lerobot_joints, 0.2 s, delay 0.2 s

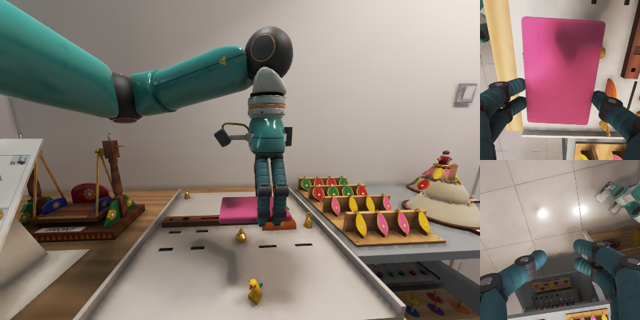R joints 5 146 -4 104 -35 71 56, 363 -407 327, 1 1 -100, -65 76 0, 29, tips 0 -24 145, 12 23 146, -12 23 147. L joints 65 67 -46 121 -94 99 114, 389 228 154, 0 0 -100, 67 74 0, 71, tips 0 44 145, 12 -45 147, -12 -45 147. Torso joints 477. Base. Head 46 11. Camera 173 67 285, 68 70 -20, 72 -70 0
{"right_j1.pos": 4.9, "right_j2.pos": 145.9, "right_j3.pos": -3.9, "right_j4.pos": 103.8, "right_j5.pos": -35.1, "right_j6.pos": 70.6, "right_j7.pos": 55.7, "right_grip.pos": 23, "right_thumb_x.pos": 0.0, "right_thumb_y.pos": -23.7, "right_thumb_z.pos": 145.3, "right_index_x.pos": 11.5, "right_index_y.pos": 22.7, "right_index_z.pos": 146.3, "right_middle_x.pos": -11.5, "right_middle_y.pos": 22.9, "right_middle_z.pos": 146.7, "left_j1.pos": 65.2, "left_j2.pos": 66.9, "left_j3.pos": -45.9, "left_j4.pos": 121.0, "left_j5.pos": -93.5, "left_j6.pos": 99.2, "left_j7.pos": 113.6, "left_grip.pos": 57, "left_thumb_x.pos": 0.0, "left_thumb_y.pos": 43.8, "left_thumb_z.pos": 145.5, "left_index_x.pos": 11.5, "left_index_y.pos": -44.8, "left_index_z.pos": 146.6, "left_middle_x.pos": -11.5, "left_middle_y.pos": -44.8, "left_middle_z.pos": 146.7, "t1.pos": 476.9, "forward.pos": 0.0, "left.pos": 0.0, "turn_left.pos": 0.0, "pan.pos": 45.8, "tilt.pos": 11.5}

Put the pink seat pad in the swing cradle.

{"right_j1.pos": 4.8, "right_j2.pos": 145.9, "right_j3.pos": -3.9, "right_j4.pos": 103.9, "right_j5.pos": -35.1, "right_j6.pos": 70.6, "right_j7.pos": 55.7, "right_grip.pos": 24, "right_thumb_x.pos": 0.0, "right_thumb_y.pos": -23.9, "right_thumb_z.pos": 145.6, "right_index_x.pos": 11.5, "right_index_y.pos": 23.0, "right_index_z.pos": 146.4, "right_middle_x.pos": -11.5, "right_middle_y.pos": 23.3, "right_middle_z.pos": 146.8, "left_j1.pos": 63.1, "left_j2.pos": 83.6, "left_j3.pos": -35.4, "left_j4.pos": 127.2, "left_j5.pos": -79.4, "left_j6.pos": 100.1, "left_j7.pos": 108.8, "left_grip.pos": 45, "left_thumb_x.pos": 0.0, "left_thumb_y.pos": 35.2, "left_thumb_z.pos": 144.9, "left_index_x.pos": 11.5, "left_index_y.pos": -37.4, "left_index_z.pos": 146.5, "left_middle_x.pos": -11.5, "left_middle_y.pos": -37.4, "left_middle_z.pos": 146.5, "t1.pos": 477.1, "forward.pos": 0.1, "left.pos": 0.0, "turn_left.pos": 0.0, "pan.pos": 45.6, "tilt.pos": 11.5}
